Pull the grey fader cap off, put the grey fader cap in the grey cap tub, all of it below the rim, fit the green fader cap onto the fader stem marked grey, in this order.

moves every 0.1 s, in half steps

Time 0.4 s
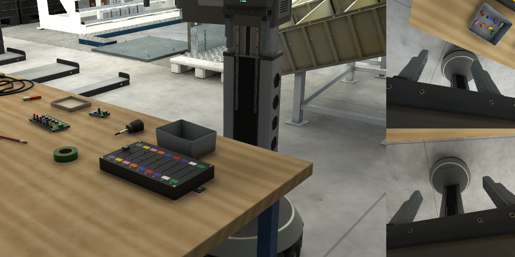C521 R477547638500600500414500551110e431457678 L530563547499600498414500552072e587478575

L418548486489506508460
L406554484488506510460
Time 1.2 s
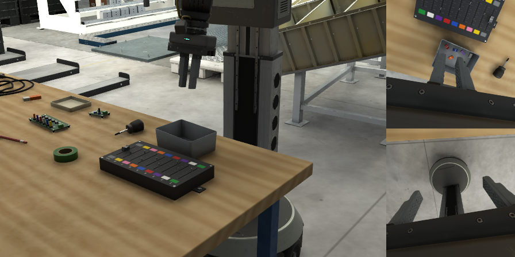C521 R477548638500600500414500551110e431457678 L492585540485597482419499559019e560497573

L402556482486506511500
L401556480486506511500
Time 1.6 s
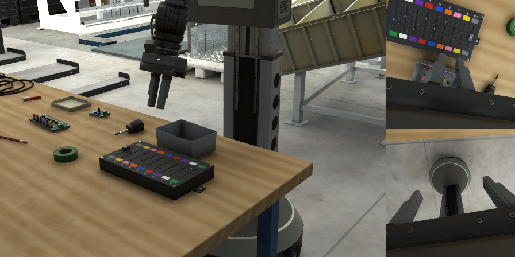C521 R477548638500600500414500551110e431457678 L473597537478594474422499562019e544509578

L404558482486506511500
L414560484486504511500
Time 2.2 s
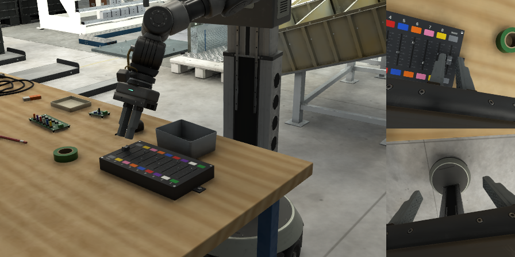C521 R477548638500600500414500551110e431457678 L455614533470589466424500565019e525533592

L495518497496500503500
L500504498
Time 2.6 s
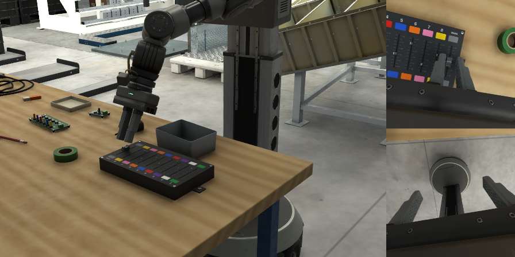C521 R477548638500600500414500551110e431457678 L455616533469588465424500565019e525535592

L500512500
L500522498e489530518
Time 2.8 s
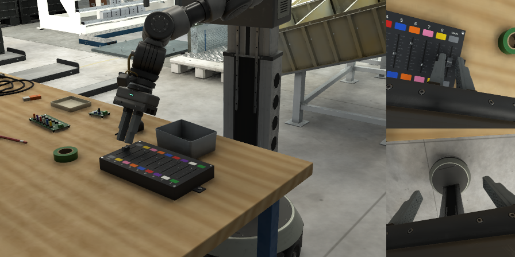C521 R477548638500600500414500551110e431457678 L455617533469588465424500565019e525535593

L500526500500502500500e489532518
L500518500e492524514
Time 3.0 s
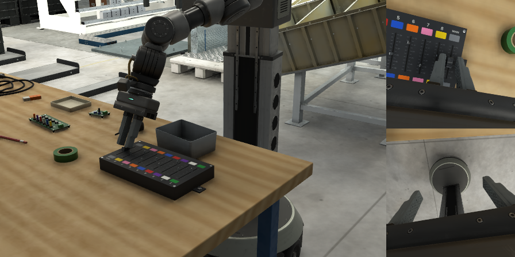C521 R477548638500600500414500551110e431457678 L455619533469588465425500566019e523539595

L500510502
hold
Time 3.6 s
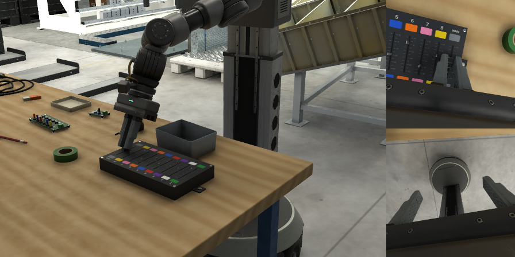C521 R477548638500600500414500551110e431457678 L455620533469588465425500566010e523541596

hold
hold
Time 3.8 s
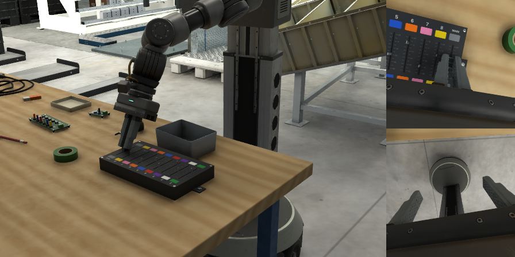C521 R477548638500600500414500551110e431457678 L455620533469588465425500566010e523541596

hold
L500492500
L500482500
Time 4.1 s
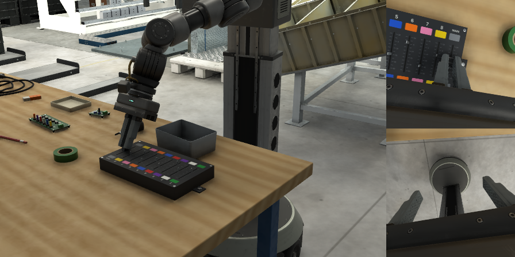C521 R477548638500600500414500551110e431457678 L455620533469588465425500566010e523540595

L500460500
L505440503500500500500
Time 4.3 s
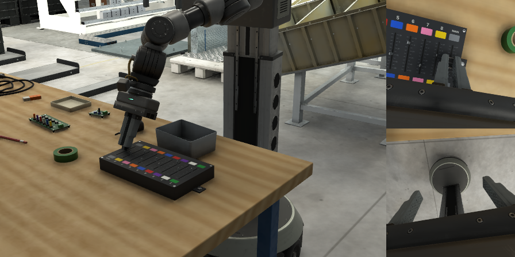C521 R477548637500600500414500551110e431457678 L455617533469588465425500566010e524537593

L532442521507498495500
L564458540514498489500
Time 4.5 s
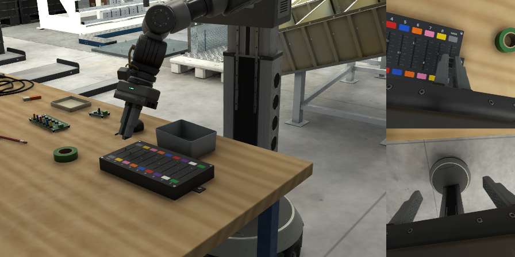C521 R477548638500600500414500551110e431457678 L457611535470589466424500565010e528530588

L588476554518498485500e580430435
L602492562520498484500
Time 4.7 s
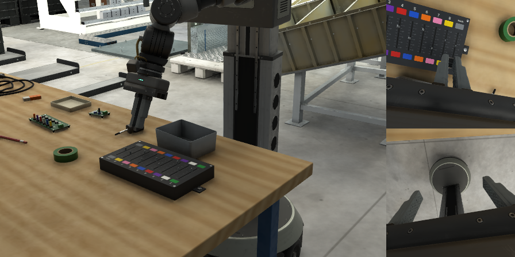C521 R477548638500600500414500551110e431457678 L464608539474592470424500565010e537523581

L609500567521496482500
L609500567523496482500
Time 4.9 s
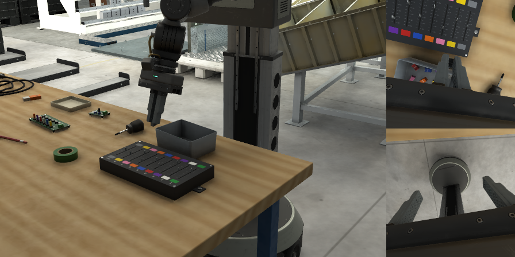C521 R477548638500600500414500551110e431457678 L475608546479595476423500564010e545519576

L600504564521496482500
L591510555520496484500e549486477
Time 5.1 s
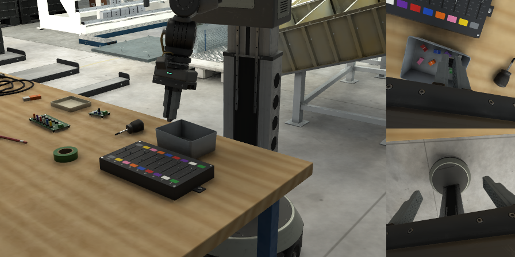C521 R477548638500600500414500551110e431457678 L485607552485597482422500563010e552518572

L568520543516498487500e530496487
L547526528512498490500e519510491
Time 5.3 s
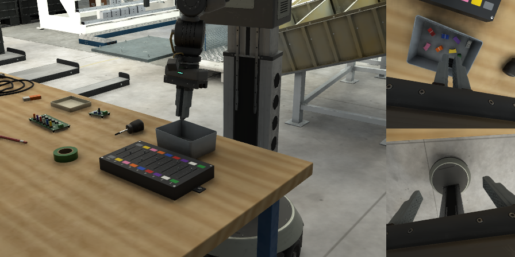C521 R477548638500600500414500551110e431457678 L492609557489599487422499562010e556516571

L525522516
L509512507
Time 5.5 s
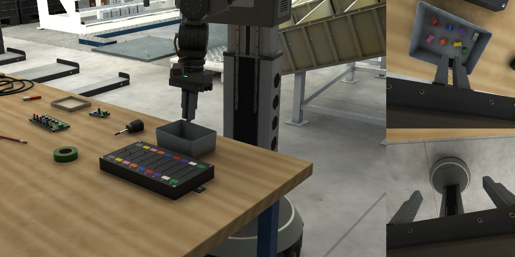C521 R477547638500600500414500551110e431456677 L495611558492599490421500562010e557518570

hold
hold
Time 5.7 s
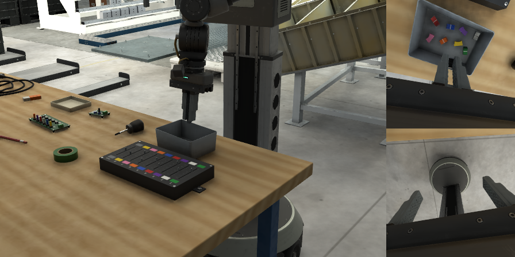C521 R477548638500600500414500551110e431456677 L496612559492599490421500562010e557518570

hold
L500518500
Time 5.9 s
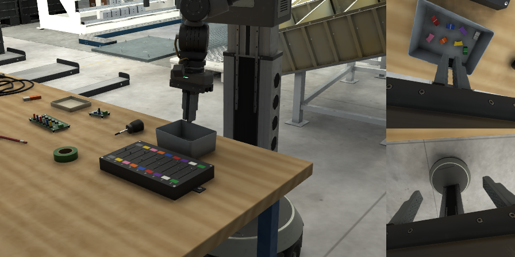C521 R477548638500600500414500551110e431456677 L496612559492599490421500562010e557518570

L500538500500500498500
L500552502
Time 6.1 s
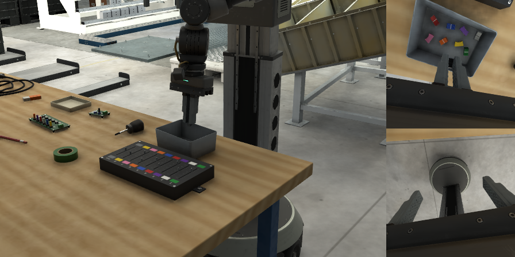C521 R477548638500600500414500551110e431456677 L496615559492599490421500562010e556521570

L500552502
L502546500
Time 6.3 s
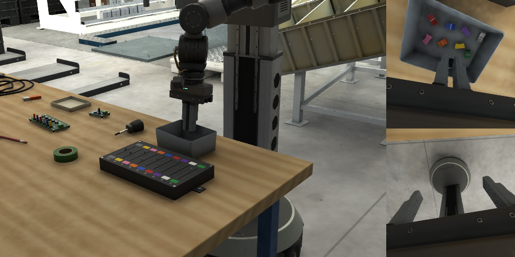C521 R477548638500600500414500551110e431456677 L496621559493599490421500562010e555525571

L502538500
L500526500
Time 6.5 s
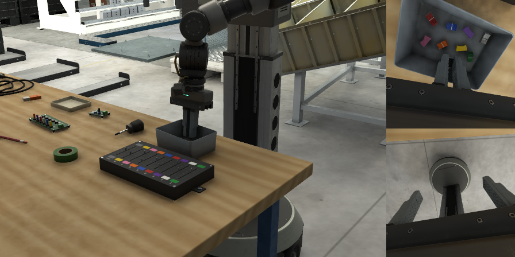C521 R477548638500600500414500551110e431456677 L496624559493599490421500562010e555527571

L500520502500500500510
L500510502500502500506
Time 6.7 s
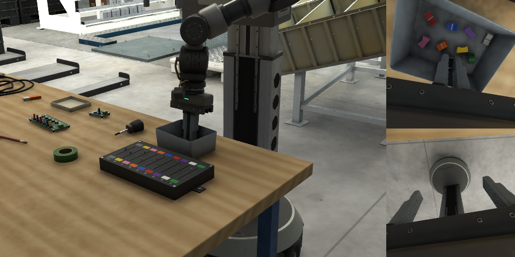C521 R477548638500600500414500551110e431456677 L496627559493599490421500562010e554529571

hold
hold
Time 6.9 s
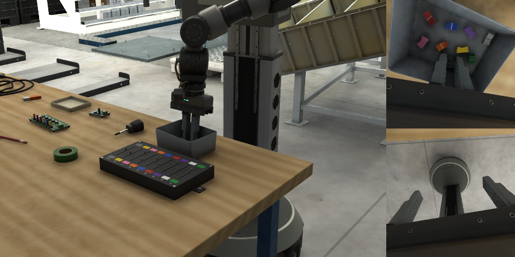C521 R477548638500600500414500551110e431456677 L496627559493599490422500562016e555529571

hold
hold
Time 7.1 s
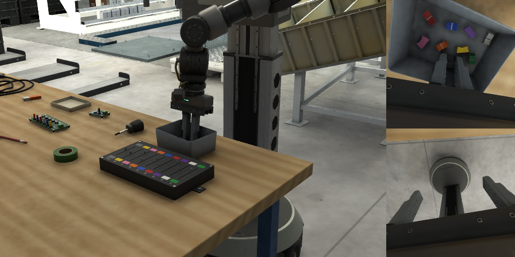C521 R477548638500600500414500551110e431456677 L496627559493599490422500562016e555529571

L496482501505494503500
L490466504511490506500
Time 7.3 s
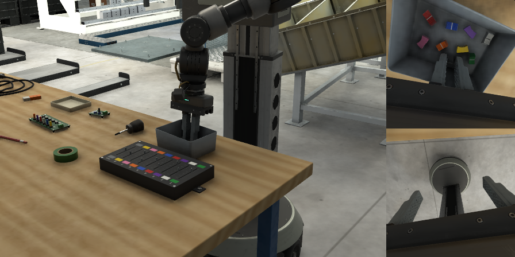C521 R477548638500600500414500551110e431456677 L496626559492599491421499561016e555529571

L479468510518482511500
L470486515523478514500e510506496
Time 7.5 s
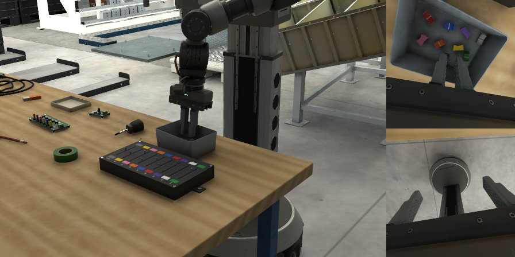C521 R477548638500600500414500551110e431456677 L494622560489599496418493557016e556528570

L464502516527474516500e504516499
L468506512525476514500e504526499
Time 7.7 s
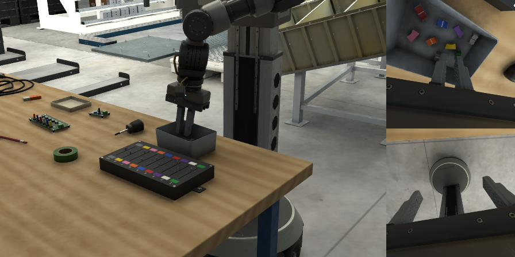C521 R477548638500600500414500551110e431457678 L490623562484599504414484548016e557529570

L479506508516484509500e504522499
L492504503507494505500e504510499
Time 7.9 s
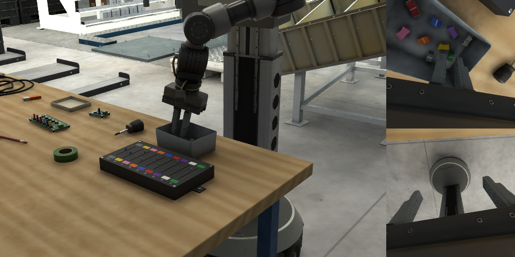C521 R477548638500600500414500551110e431457678 L488623562480598509412478541016e557532570

hold
hold
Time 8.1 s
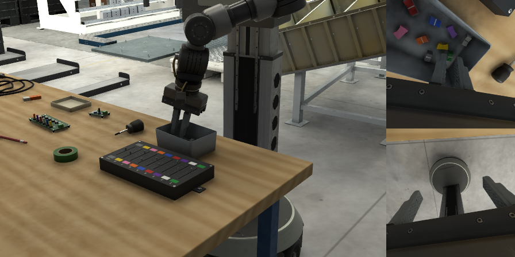C521 R477547638500600500414500551110e431457678 L488623562479597510412477541016e557532570

hold
L498510502
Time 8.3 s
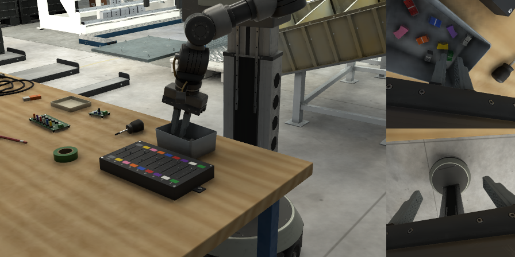C521 R477548638500600500414500551110e431457678 L488623562479597510412477541016e557532570

L497520505
L497524505500498500500
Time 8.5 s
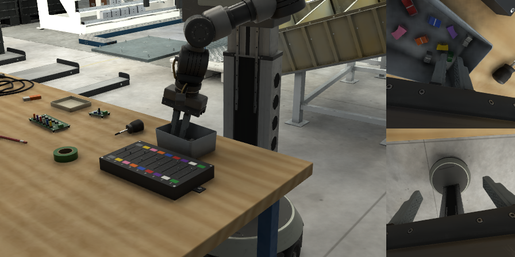C521 R477548638500600500414500551110e431457678 L487625563479597510412477541016e557533571

L498518502498498500497
L502512500489498496500
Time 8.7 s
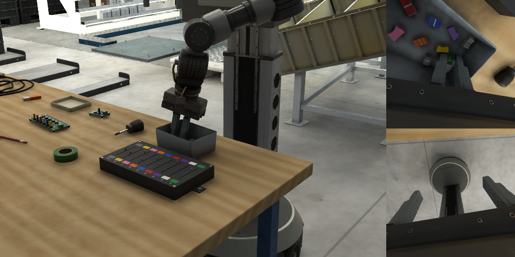C521 R477548638500600500414500551110e431457677 L487627563479597509411477540013e557535571

L504504497478498492500
L504500497474500490500
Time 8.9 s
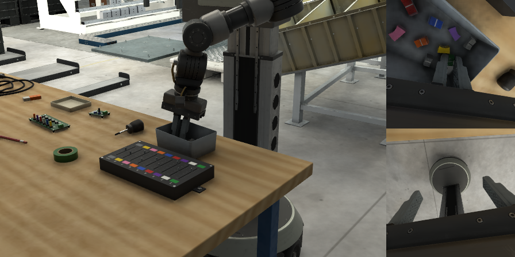C521 R477548638500600500414500551110e431457677 L488628563482598503411482541013e555534571

L504500499472502493500
L504500499471506497500
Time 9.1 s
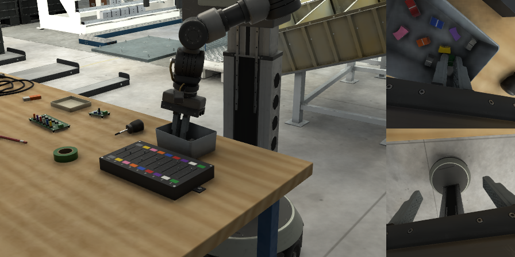C521 R477548638500600500414500551110e431457677 L488628563484599494410489543013e554533572

L504498499470508503500
L504496499470514505500e511486494
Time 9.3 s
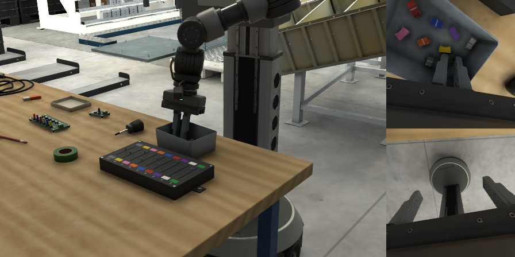C521 R477548638500600500414500551110e431457678 L488628562484597484412493546013e554533572

L502496500471518507500
L500498498471518507500
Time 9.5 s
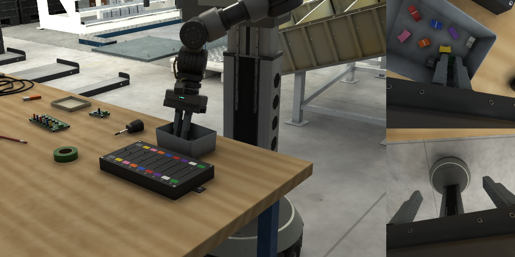C521 R477548638500600500414500551110e431457678 L489627562480595475415496552013e555531571

L497500496475514508500e517510493
L497500496481510509500
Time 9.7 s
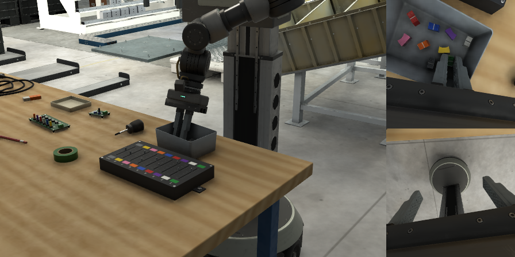C521 R477548638500600500414500551110e431457678 L488627562476592468418499557013e556532571

L499500496485506507500e517520495
hold
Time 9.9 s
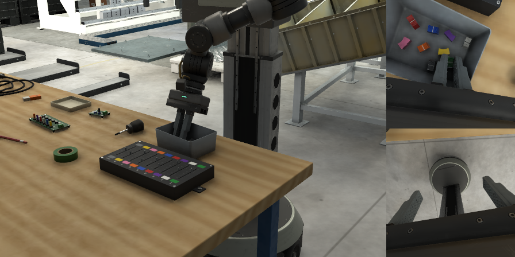C521 R477548638500600500414500551110e431457678 L488627562473589463419500559013e558534570

hold
hold
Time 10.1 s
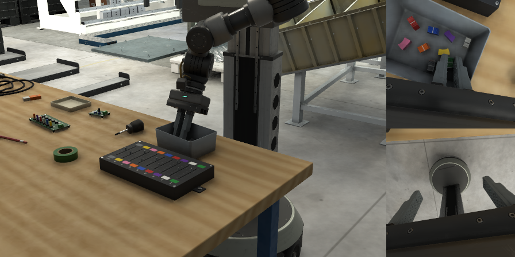C521 R477548638500600500414500551110e431457678 L488627562472588462419500559013e558535570

L500502500500502500500
L500504500500502500488
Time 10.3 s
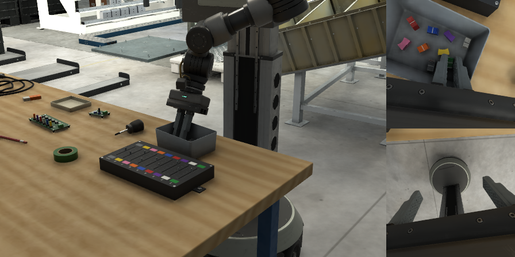C521 R477548638500600500414500551110e431457678 L488627562472588462420500560013e558535570

hold
hold
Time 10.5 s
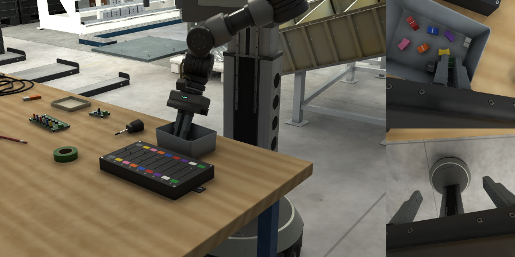C521 R477548638500600500414500551110e431457678 L488628561472588463420500560009e559535570

hold
hold
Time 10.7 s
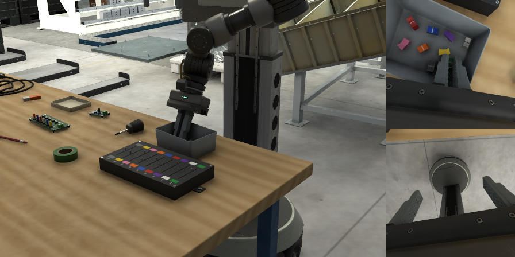C521 R477548638500600500414500551110e431457677 L488628562472588463420500560010e559535570

hold
L500474500
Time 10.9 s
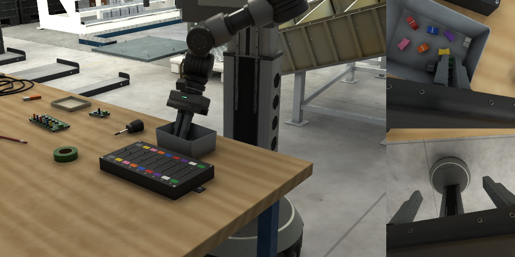C521 R477548638500600500414500551110e431457677 L488628562472588463420500560010e559535570

L498446498
L490418492500502500500
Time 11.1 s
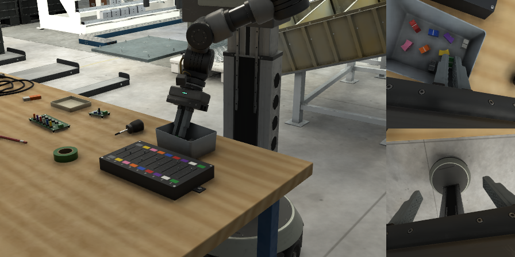C521 R477548638500600500414500551110e431457678 L488623561472588463420500560010e559532569

L479410483500504500500e496436499
L455430463500504500500
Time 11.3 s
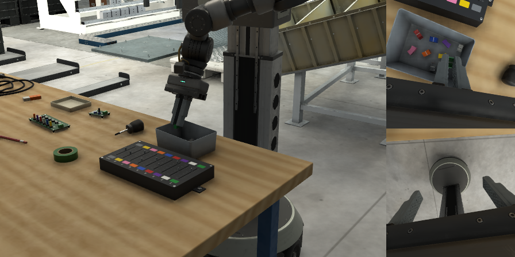C521 R477548638500600500414500551110e431457678 L486614560471588463421500561010e559526569

L431458443500504500500
L415484429500504500500
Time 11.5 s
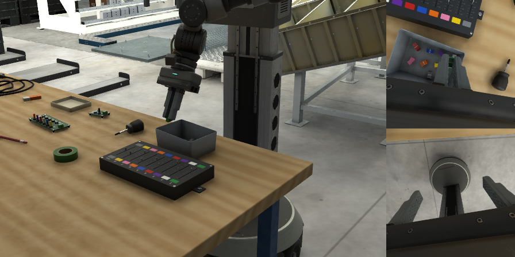C521 R477547638500600500414500551110e431457678 L480609555471589464422500562010e555523571

L412496426500504500500
L412504428498504500500e417514547
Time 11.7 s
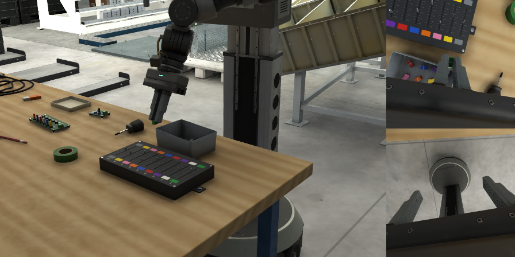C521 R477548638500600500414500551110e431457678 L471609547471589464422500563010e549525574

L417508429498504500500
L429516441498504500500
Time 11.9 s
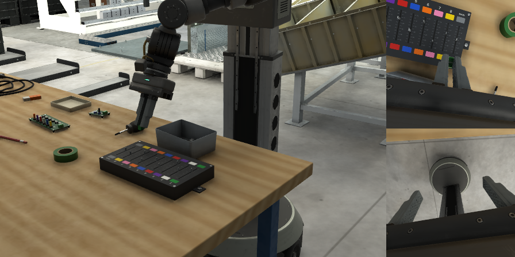C521 R477548638500600500414500551110e431457678 L463609540470589465423500564010e539526580

L446528455
L465532472498502502500
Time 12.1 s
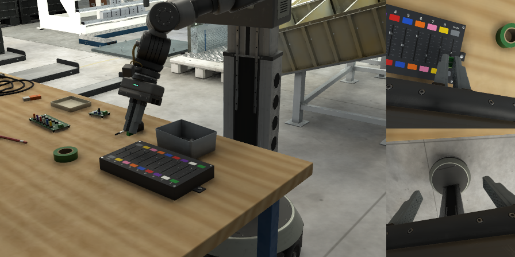C521 R477548638500600500414500551110e431457678 L457612535470589465424500565010e530532587

L481534485
L495524493498502500500
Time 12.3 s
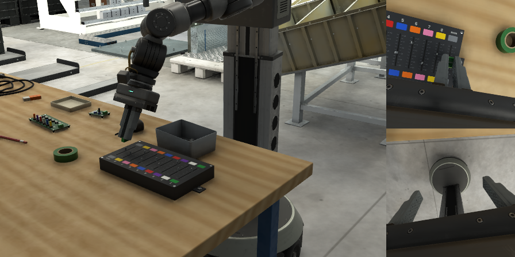C521 R477548638500600500414500551110e431457678 L455615533469589465424499565010e525537593

hold
hold
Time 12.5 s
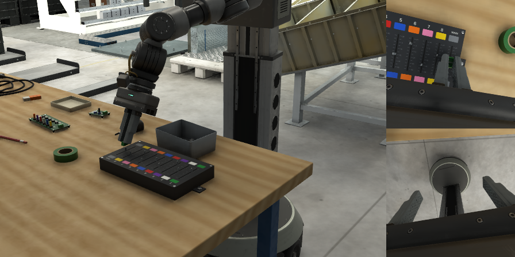C521 R477548638500600500414500551110e431457678 L455616533469589465425500566010e523539595

hold
L500502500
